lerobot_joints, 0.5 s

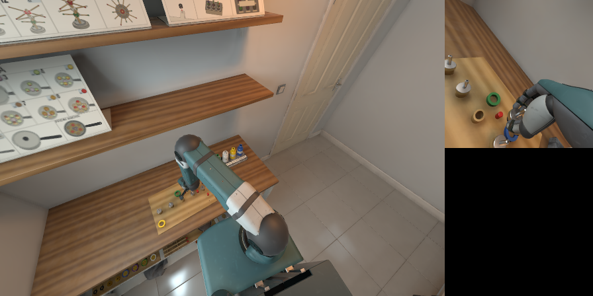R joints -26 70 104 -32 0, 518 241 116, 0 0 -100, 90 44 1, 24, tips 15 26 124, 21 65 126, 4 66 125. Torso joints 931. Base. Camera 13 148 1059, 61 -21 -76, -33 -94 0
{"j1.pos": -26.0, "j2.pos": 70.4, "j3.pos": 104.3, "j4.pos": -32.1, "j5.pos": 0.2, "grip.pos": 25, "thumb_x.pos": 15.1, "thumb_y.pos": 26.1, "thumb_z.pos": 124.2, "index_x.pos": 20.8, "index_y.pos": 65.1, "index_z.pos": 125.8, "middle_x.pos": 3.6, "middle_y.pos": 65.8, "middle_z.pos": 125.2, "t1.pos": 931.3, "forward.pos": 0.0, "left.pos": 0.0, "turn_left.pos": 0.0}

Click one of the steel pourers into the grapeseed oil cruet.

{"j1.pos": -13.9, "j2.pos": 65.3, "j3.pos": 102.8, "j4.pos": -25.2, "j5.pos": -0.1, "grip.pos": 10, "thumb_x.pos": 16.9, "thumb_y.pos": 42.8, "thumb_z.pos": 119.3, "index_x.pos": 20.8, "index_y.pos": 52.9, "index_z.pos": 121.7, "middle_x.pos": 4.0, "middle_y.pos": 61.8, "middle_z.pos": 123.9, "t1.pos": 931.3, "forward.pos": 0.1, "left.pos": 0.0, "turn_left.pos": 0.0}
